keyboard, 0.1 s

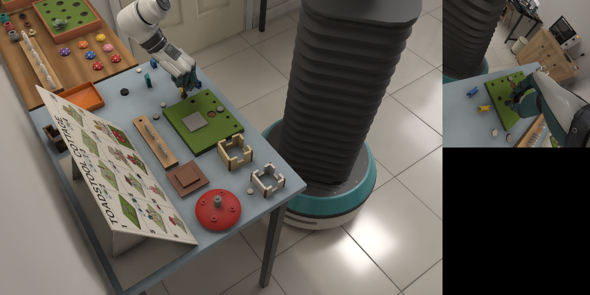R -120 787 809, 0 100 0, 93 0 -38, 5, tips 15 35 124, 24 54 126, 6 57 125, -10 43 56, -22 42 51. Base. Camera 1684, -2 80 60, 100 2 0

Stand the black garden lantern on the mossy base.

> d5 f3 w2 q1 x5
